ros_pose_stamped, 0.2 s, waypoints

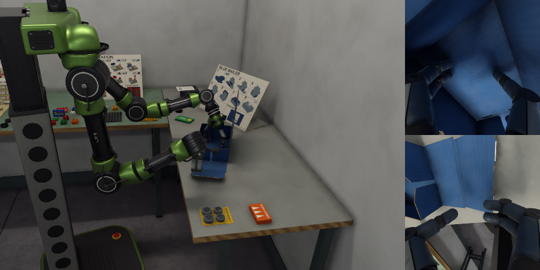R 479 -213 859, 20 30 -93, -51 -78 -36, 39, tips 0 -32 129, 12 25 130, -12 24 130. L 669 7 819, 0 0 -100, 37 -93 0, 72, tips 0 45 146, 12 -43 146, -12 -44 146. Base. Camera -29 -1275 1613, 39 80 -46, 91 -42 4
right_pose: {position: {x: 0.4789, y: -0.2134, z: 0.8592}, orientation: {x: -0.942, y: 0.280, z: -0.053, w: 0.176}}
right_gripper: {position: 0.0393}
right_thumb: {thumb_x: 0.0000, thumb_y: -0.0320, thumb_z: 0.1292}
right_index: {index_x: 0.0115, index_y: 0.0247, index_z: 0.1300}
right_middle: {middle_x: -0.0115, middle_y: 0.0241, middle_z: 0.1300}
left_pose: {position: {x: 0.6690, y: 0.0067, z: 0.8191}, orientation: {x: -0.982, y: -0.190, z: -0.002, w: 0.002}}
left_gripper: {position: 0.0716}
left_thumb: {thumb_x: 0.0000, thumb_y: 0.0453, thumb_z: 0.1456}
left_index: {index_x: 0.0115, index_y: -0.0430, index_z: 0.1463}
left_middle: {middle_x: -0.0115, middle_y: -0.0437, middle_z: 0.1463}
base: {forward: 0.0000, left: 0.0000, turn_left: 0.000}

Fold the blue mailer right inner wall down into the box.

right_pose: {position: {x: 0.4746, y: -0.2226, z: 0.8238}, orientation: {x: -0.942, y: 0.281, z: -0.052, w: 0.177}}
right_gripper: {position: 0.0442}
right_thumb: {thumb_x: 0.0000, thumb_y: -0.0321, thumb_z: 0.1292}
right_index: {index_x: 0.0115, index_y: 0.0298, index_z: 0.1305}
right_middle: {middle_x: -0.0115, middle_y: 0.0297, middle_z: 0.1305}
left_pose: {position: {x: 0.6679, y: 0.0082, z: 0.7997}, orientation: {x: -0.981, y: -0.192, z: 0.002, w: 0.006}}
left_gripper: {position: 0.0569}
left_thumb: {thumb_x: 0.0000, thumb_y: 0.0447, thumb_z: 0.1462}
left_index: {index_x: 0.0115, index_y: -0.0443, index_z: 0.1466}
left_middle: {middle_x: -0.0115, middle_y: -0.0331, middle_z: 0.1471}
base: {forward: -0.0001, left: -0.0002, turn_left: 0.000}
